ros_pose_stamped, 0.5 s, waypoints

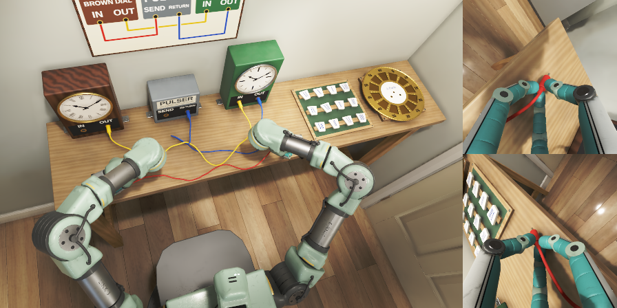R 461 -399 31, 5 -67 -74, -4 74 -67, 5, tips 0 -16 146, 6 3 146, -7 4 146. L 485 247 32, 9 66 -75, 10 74 66, 8, tips 0 16 147, 8 -5 147, -8 -5 147. Base. Camera 87 99 995, 37 -26 -89, -30 -94 14
right_pose: {position: {x: 0.4613, y: -0.3991, z: 0.0309}, orientation: {x: -0.027, y: 0.933, z: -0.359, w: 0.014}}
right_gripper: {position: 0.0047}
right_thumb: {thumb_x: 0.0000, thumb_y: -0.0157, thumb_z: 0.1459}
right_index: {index_x: 0.0062, index_y: 0.0033, index_z: 0.1457}
right_middle: {middle_x: -0.0073, middle_y: 0.0040, middle_z: 0.1462}
left_pose: {position: {x: 0.4848, y: 0.2468, z: 0.0322}, orientation: {x: 0.061, y: 0.933, z: 0.353, w: 0.025}}
left_gripper: {position: 0.0077}
left_thumb: {thumb_x: 0.0000, thumb_y: 0.0160, thumb_z: 0.1471}
left_index: {index_x: 0.0080, index_y: -0.0054, index_z: 0.1470}
left_middle: {middle_x: -0.0082, middle_y: -0.0054, middle_z: 0.1471}
base: {forward: 0.0000, left: 0.0000, turn_left: 0.000}

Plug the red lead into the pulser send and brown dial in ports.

right_pose: {position: {x: 0.4916, y: -0.2916, z: 0.0605}, orientation: {x: -0.206, y: 0.892, z: -0.392, w: 0.094}}
right_gripper: {position: 0.0000}
right_thumb: {thumb_x: 0.0000, thumb_y: -0.0087, thumb_z: 0.1427}
right_index: {index_x: -0.0045, index_y: -0.0020, index_z: 0.1390}
right_middle: {middle_x: 0.0038, middle_y: -0.0022, middle_z: 0.1392}
left_pose: {position: {x: 0.5079, y: 0.2541, z: 0.0609}, orientation: {x: 0.227, y: 0.889, z: 0.385, w: 0.100}}
left_gripper: {position: 0.0000}
left_thumb: {thumb_x: 0.0000, thumb_y: 0.0084, thumb_z: 0.1426}
left_index: {index_x: -0.0040, index_y: 0.0022, index_z: 0.1394}
left_middle: {middle_x: 0.0044, middle_y: 0.0021, middle_z: 0.1393}
base: {forward: 0.0002, left: 0.0000, turn_left: 0.000}
